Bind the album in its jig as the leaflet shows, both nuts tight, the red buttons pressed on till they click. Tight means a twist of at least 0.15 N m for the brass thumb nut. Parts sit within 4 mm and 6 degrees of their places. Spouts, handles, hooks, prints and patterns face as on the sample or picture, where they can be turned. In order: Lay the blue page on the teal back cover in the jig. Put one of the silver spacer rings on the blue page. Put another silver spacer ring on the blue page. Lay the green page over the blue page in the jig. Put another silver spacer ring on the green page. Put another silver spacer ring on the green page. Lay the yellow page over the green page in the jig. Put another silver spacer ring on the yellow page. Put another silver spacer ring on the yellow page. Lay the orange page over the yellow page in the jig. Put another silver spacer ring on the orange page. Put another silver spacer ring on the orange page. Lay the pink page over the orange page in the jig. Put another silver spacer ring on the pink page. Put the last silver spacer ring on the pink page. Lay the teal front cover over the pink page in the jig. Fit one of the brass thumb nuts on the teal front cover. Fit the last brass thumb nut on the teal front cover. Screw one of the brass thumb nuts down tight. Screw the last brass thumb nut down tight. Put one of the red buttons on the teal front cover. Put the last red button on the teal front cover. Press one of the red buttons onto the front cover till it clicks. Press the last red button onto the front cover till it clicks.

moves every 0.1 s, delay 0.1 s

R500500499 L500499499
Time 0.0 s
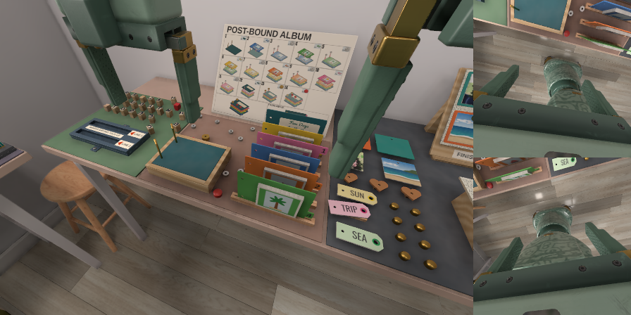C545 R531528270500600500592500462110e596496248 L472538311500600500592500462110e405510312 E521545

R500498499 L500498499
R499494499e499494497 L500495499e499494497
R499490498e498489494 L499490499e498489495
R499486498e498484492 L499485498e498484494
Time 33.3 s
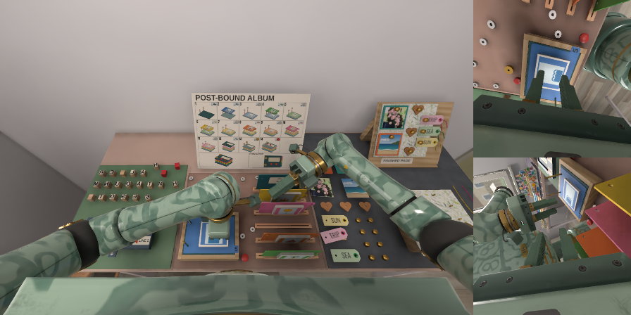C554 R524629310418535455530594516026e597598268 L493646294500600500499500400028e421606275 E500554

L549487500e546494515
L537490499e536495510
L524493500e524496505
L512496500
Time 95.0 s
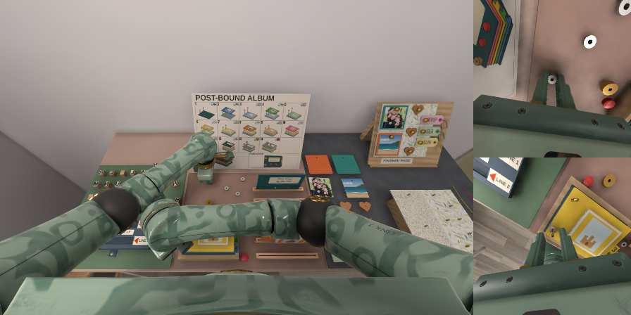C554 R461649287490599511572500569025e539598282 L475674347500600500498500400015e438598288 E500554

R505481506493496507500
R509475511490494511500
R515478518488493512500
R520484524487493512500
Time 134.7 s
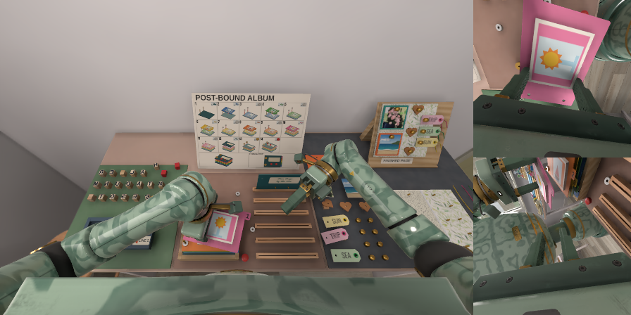C554 R531629299425534444530594517026e594604261 L479642295504600505482506402075e413608265 E500554

L499509499496488503500
L500506500498492502500
L500502500499496501500
hold
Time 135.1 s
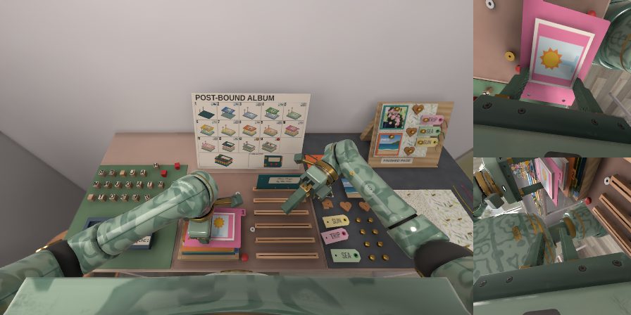C554 R531629298425534444530594517026e594604261 L479646295500600500498500400075e415609266 E500554

L500500500
hold
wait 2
L497500499
L493501499
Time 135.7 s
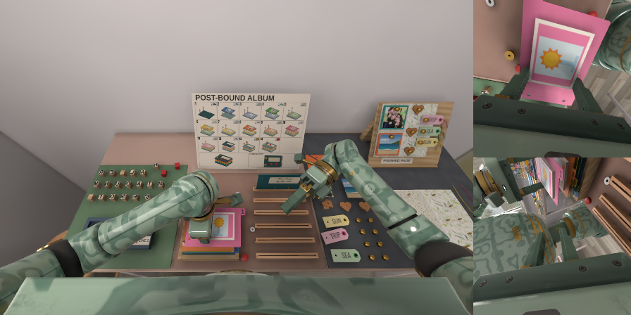C554 R531629298425534444530594517026e594604261 L479646295500600500498500400075e415609266 E500554

L489502499500499500500
L488503498
L492504498
L497504499
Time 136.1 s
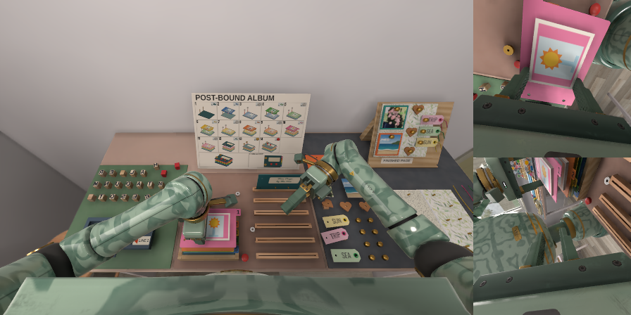C554 R531629298425534444530594517026e594604261 L475647294500600500499500400075e411608264 E500554

L500503500
L500504500
L500508500
L500511499
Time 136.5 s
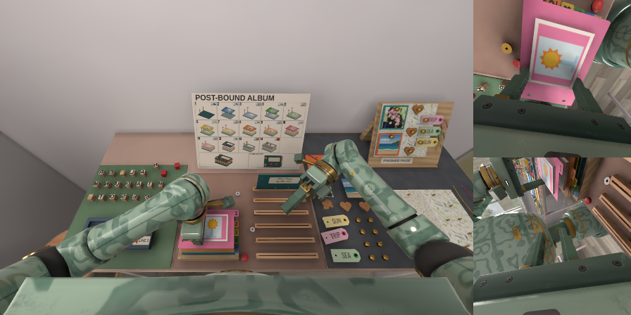C554 R531629298425534444530594517026e594604261 L474649294499600500499500400075e410608263 E500554

L500511499
L500508500e502503493
L500505500
L500503500
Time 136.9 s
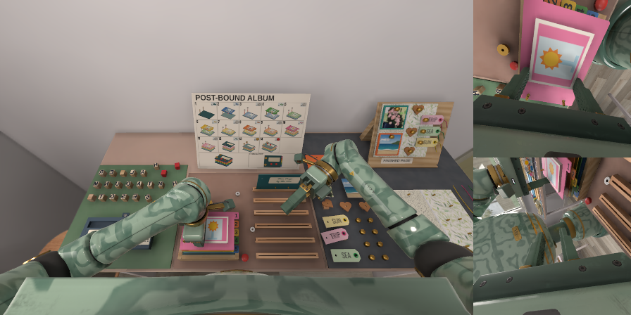C554 R531629299425534444530594517026e594604261 L474653295499600500499500400075e411610261 E500554

hold
hold
L500500500
L500498500
L500497501
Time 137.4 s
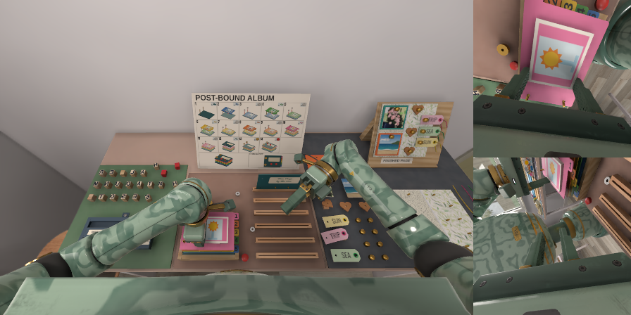C554 R531629299425534444530594517026e594604261 L474653294499600500499500400075e411610260 E500554

L499497500
hold
hold
L500502500
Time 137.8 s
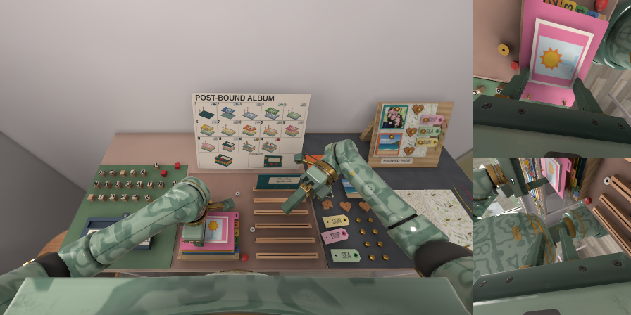C554 R531629299425534444530594517026e594604261 L474652294500600500499500400075e411609260 E500554

L500505500
L500504500
hold
hold
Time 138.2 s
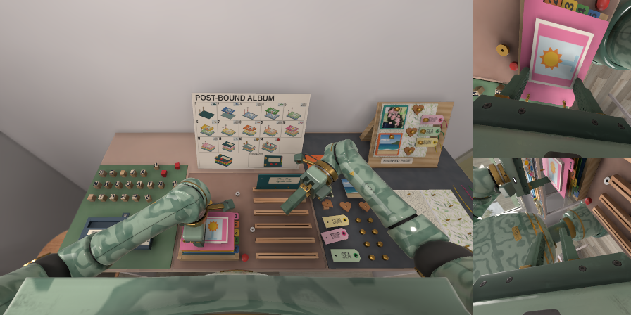C554 R531629299425534444530594517026e594604261 L474654295500600500499500400075e411610260 E500554

L500501500
L500502499
L500503499
L500503499500500500513
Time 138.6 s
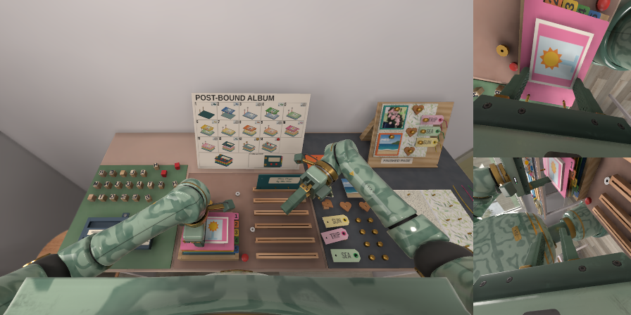C554 R531629299425534444530594517026e594604261 L474654295500600500499500400075e411610260 E500554

hold
L500501500
hold
hold
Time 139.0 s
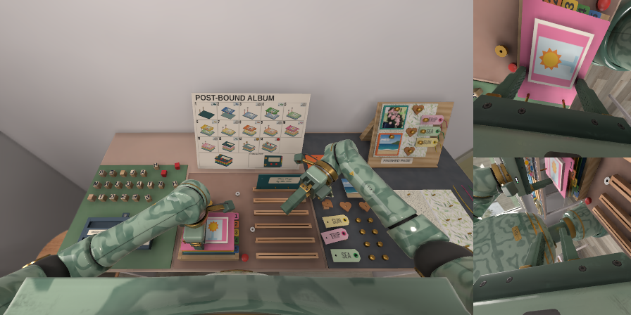C554 R531629299425534444530594517026e594604261 L474655294500600500499500400088e411610259 E500554

hold
R503502501500501498500e499502498 L500492500
R507505503501502494500 L501484501
R513510506502504490500 L504477506
R518514509503506486520 L508475512500500500460
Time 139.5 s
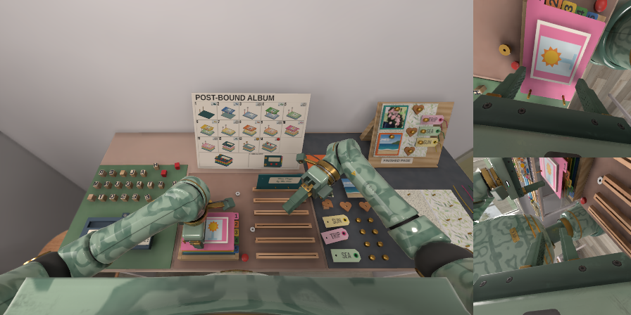C554 R533630299426539446536592517026e594604260 L474650295500600500499500400088e411609261 E500554

R521516511503507484500 L515483521500500500460
R522516511504507483500 L521495528500500500460e526498522
R523517511504507483500 L525506535500500500480e534500518
R523517511504508483500 L528513540e539499518
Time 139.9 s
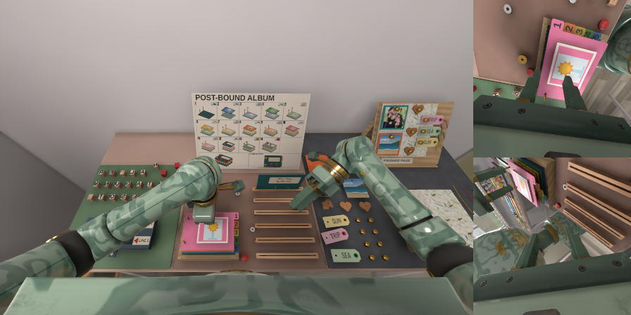C554 R542638304433559455559580516046e598603259 L482645305500600500499500400028e418608270 E500554

R523517511504508483500 L530516542500500500500
R524516511504507483500e502500497 L530517542
R524515511503507483500 L527520539
R523516511503507483500 L523524533
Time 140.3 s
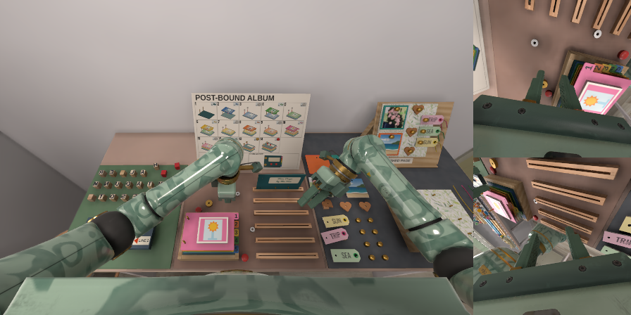C554 R553645309445576466578561511046e600602257 L495653322499600499499499400028e435606279 E500554

R523516511504507483500 L517528524
R524515511504507483500 L511528517
R524515510504507483500e499501499 L505520509
R524515511504507482500e497502500 L501512503
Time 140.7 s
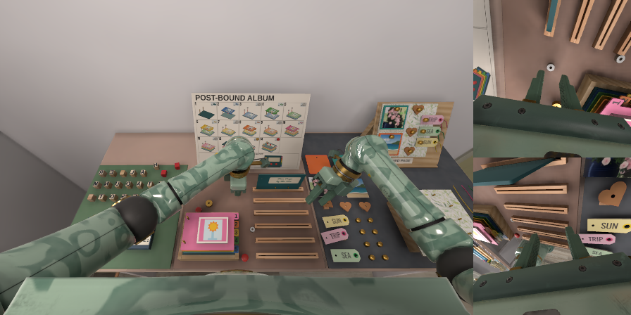C554 R565653314466591475593536503046e600602257 L502665332499600499499499400028e448600285 E500554

R524514510504507482500e497502501
R524514510504507483500e497502501 L500502499
R525514510504507483500
R524512510504507484500
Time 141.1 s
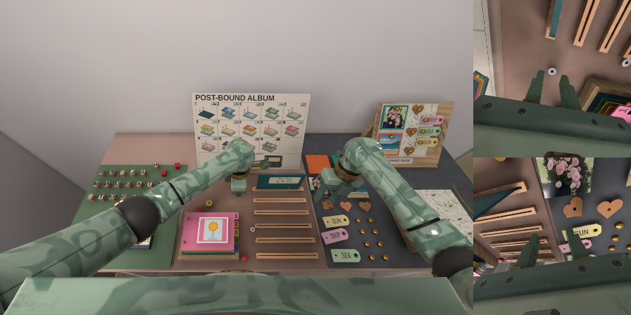C554 R574659318485597481599514495046e600602257 L502666332500600500499500400028e448600285 E500554

R520510508503506487500
R514507506502504490500
R507503503501502494500
R502501501501501498500
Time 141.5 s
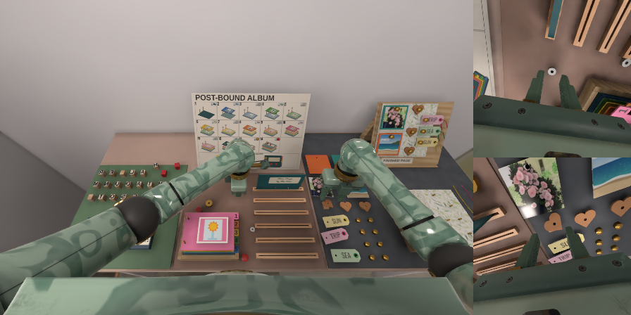C554 R582663321502599485599496487046e598602259 L502666332500600500499500400028e448600285 E500554

hold
hold
hold
hold
R499504499 L499504500
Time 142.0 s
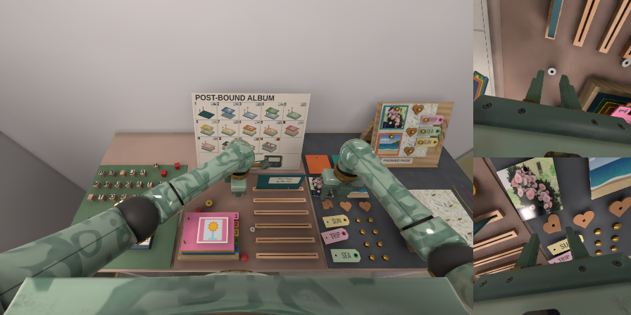C554 R582663321503599486599496487046e598602259 L502666332500600500499500400028e448600285 E500554

R499510498 L499510500
R500516497 L500515500
R500520496 L500517499
R500518497 L500513499
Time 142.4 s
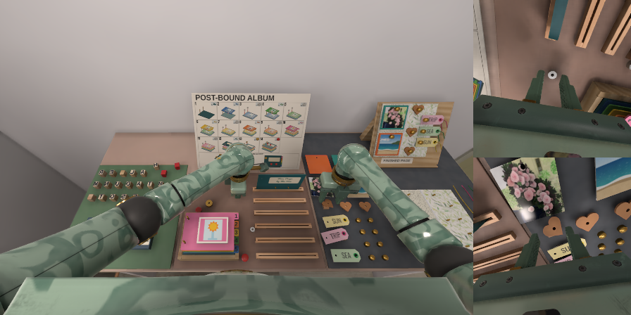C554 R582668320502599485599496487046e597603258 L502671332500600500499500400028e449600284 E500554

R500513498 L500506500
R500506499 L500502500
hold
hold
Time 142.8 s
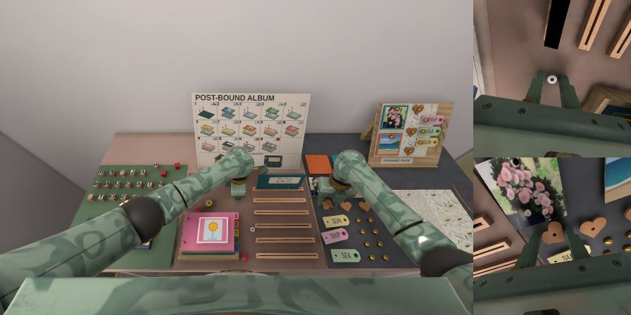C554 R582673320502599486599496487046e596604258 L502674332500600500499500400028e451600284 E500554

L500499500500500500472
R500500500
hold
hold
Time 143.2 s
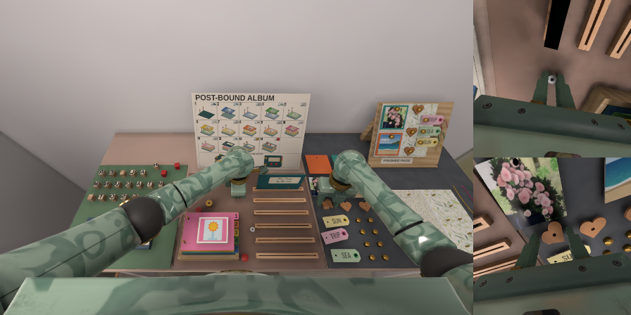C554 R582673320502599486599496487046e596604258 L502674332500600500499500400014e451600284 E500554

R500500500500500500485
hold
hold
hold
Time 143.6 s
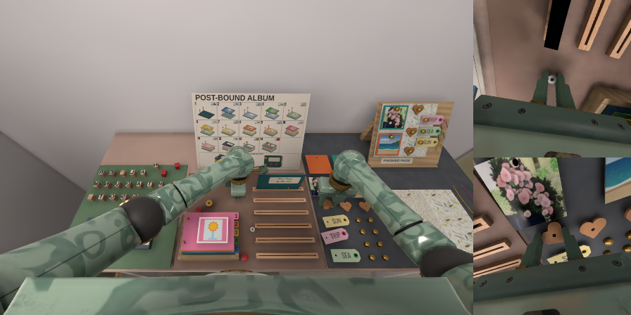C554 R582673320502599486599496487035e596604258 L502674332500600500499500400014e451600284 E500554

hold
R499499499500500500496 L500498499
L500494499
R500498499501501500500 L499482500
R500496500502503500500 L499469499
R499495499504507499500 L496462494
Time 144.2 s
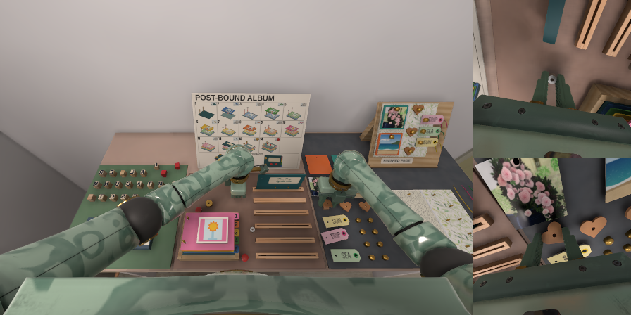C554 R582673319502599487599496486035e596604257 L502668332500600500499500400014e448601284 E500554

R498496498506511498500 L490462487
R498498498508514497500 L483468478
R498499498509516497500 L476476470
R498499499509516497500 L471484463
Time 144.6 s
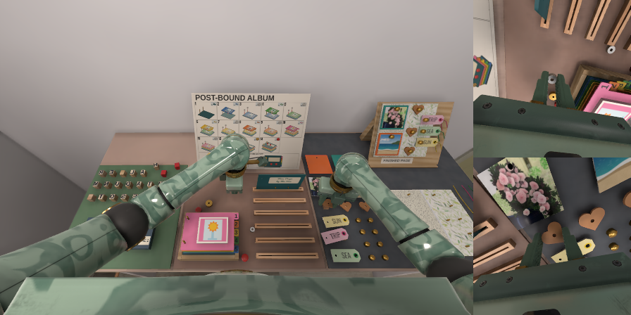C554 R581672319504600494596495471035e597605253 L498655327500600501499501400014e441604281 E500554

R498499499509516497500 L467489459
R498499498510516497500 L466491457
R498500498510516497500 L466491456
R499500498509515497500 L465491456
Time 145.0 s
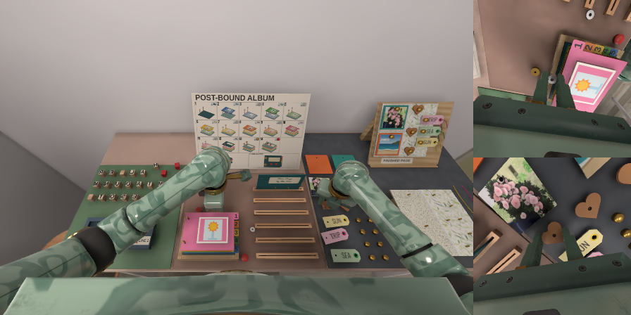C554 R581671319509599508583497445035e596608244 L482648308500600501499501400014e420609268 E500554

R499499498507513497500 L466491457
R499499499505509498500 L468492460
R499500500504505498500 L472493464
R500500500502503499500 L480495474
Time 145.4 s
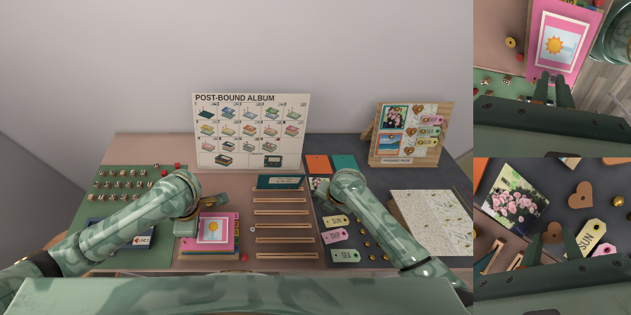C554 R580671318515598515573500432035e595609241 L469645293500600501499501400014e407608260 E500554

L489498485
L496499493
hold
hold
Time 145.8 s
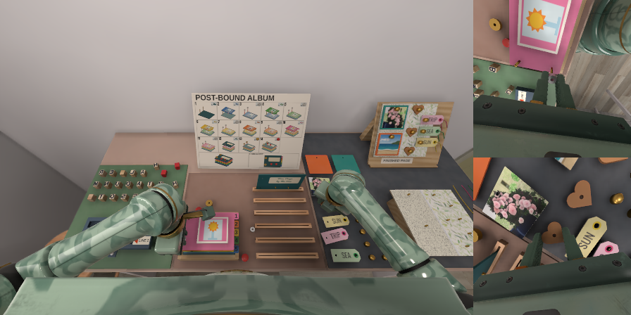C554 R580671318516597516572500430035e594609241 L463643286500600500499500400014e399605256 E500554

L499500500
L499501500
R500501500 L499503500
R500502500 L499506500
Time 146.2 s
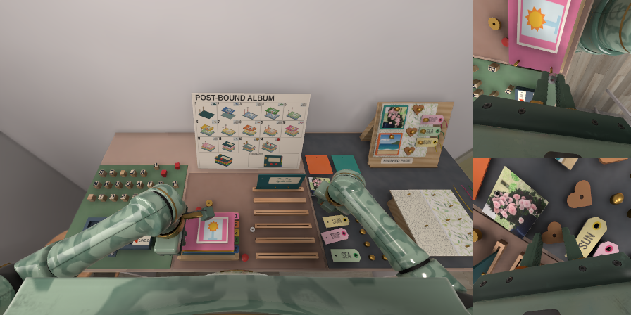C554 R580671318516597516572500430035e594609241 L463644286500600500499500400014e399605255 E500554

R500503499 L498509500
R500504499 L498511500e502504489
R500504500 L498510500
R500502500500500500510 L500507500
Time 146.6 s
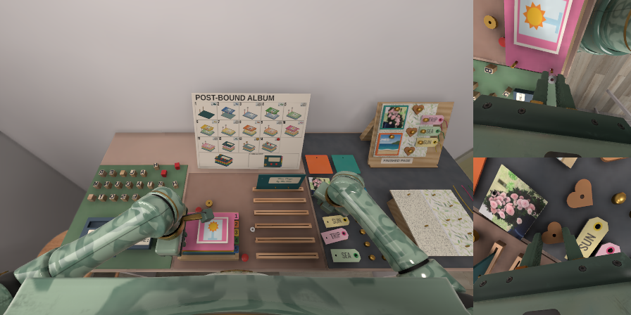C554 R580673318516597516572500430035e594609241 L462648286500600500499500400014e400607252 E500554

R500500500500500500509 L500504500
L500503500
hold
hold
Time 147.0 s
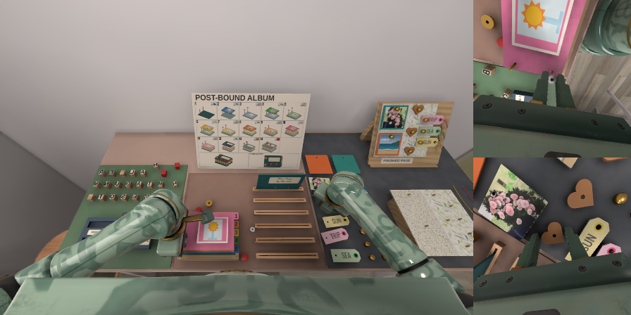C554 R580673318516597516572500430044e594609241 L462650286500600500499500400014e400607251 E500554

R499496499
R498490498
R497480496
R496472495
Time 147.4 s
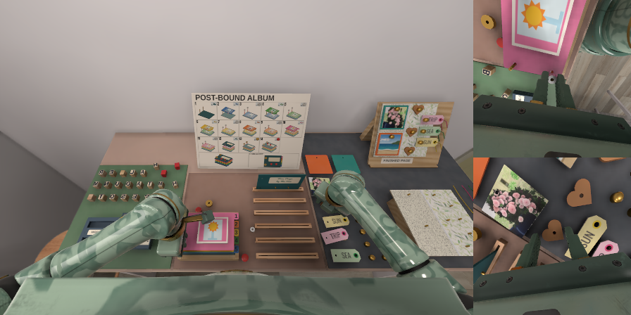C554 R580670317516597516572500430044e594609240 L462650286500600500499500400014e400607251 E500554

R497478496
R498488498
R499496499500500500500
R500499500
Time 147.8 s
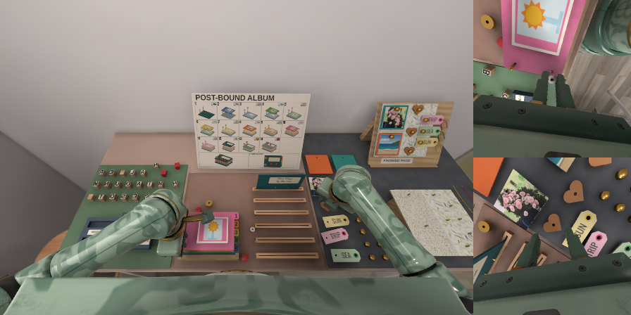C554 R578662316516597517572500430044e594609239 L462650286500600500499500400014e400607251 E500554

hold
hold
L500508500
L500515499
L500512499
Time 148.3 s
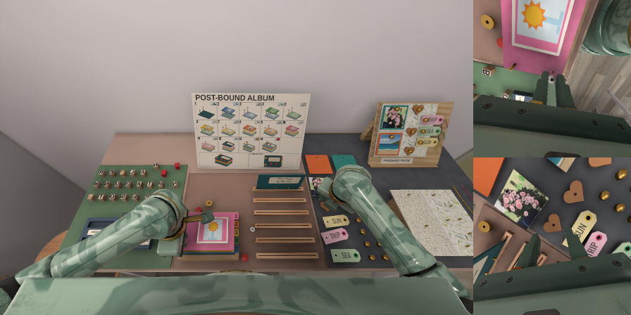C554 R579662316516597517572500430044e594609239 L462651286500600500499500400014e400607250 E500554

L500506500500500500511
hold
hold
hold
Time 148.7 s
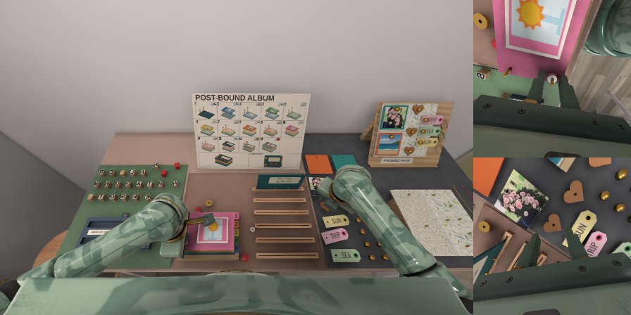C554 R579662316516597517572500430044e594609239 L462655286499600500499500400025e400607249 E500554

L500500499
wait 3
L500492500
L500482500500499500500
L501470501500497500500
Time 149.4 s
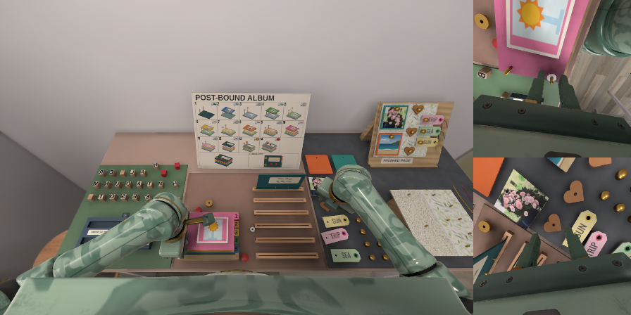C554 R579662316516597517572500430044e594609239 L462652286500600500500500400025e400607250 E500554

L505462502500495500500e497491527
L513465504500493500500e499486543
L522474507500491500497e506483553
L533489509500491500500e519486552
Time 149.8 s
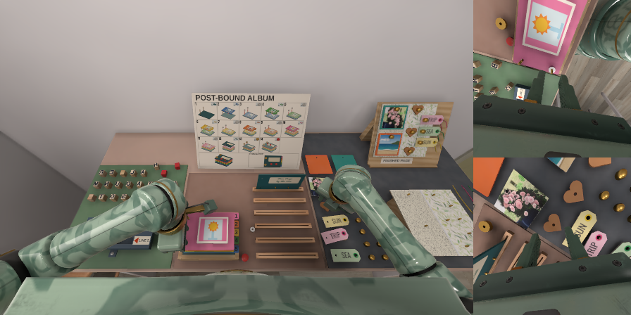C554 R579662316516597517572500430044e594609239 L466638287500600500508500400025e400604261 E500554

L542501512500491500500
L548508513500491500500
L551511513500491500500
L552512514500490499500e552510507
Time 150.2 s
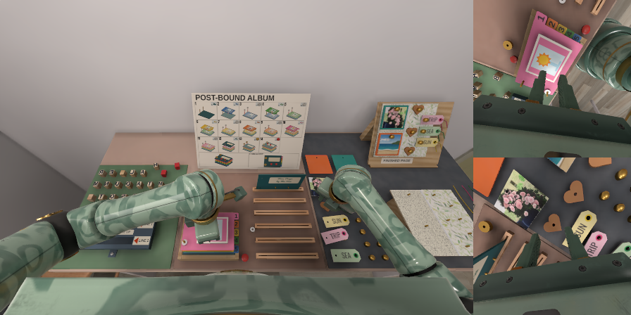C554 R579662316516597517572500430044e594609239 L485639292499600500522500402022e413601278 E500554

L552513514500490499500e552510501
L548517512501491499500
L541521510501491499500
L530530508501491499500
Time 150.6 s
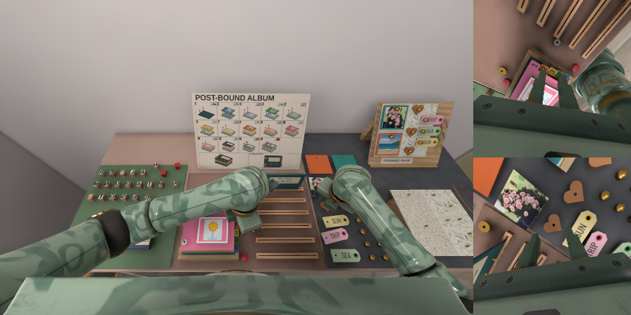C554 R578662316516597517572500430044e594609239 L506646297499600500535500406022e435605280 E500554

L520537505501491499500e521509484
L510539502501492499500e512509484
L503535500501494499500
L501523500501496499500
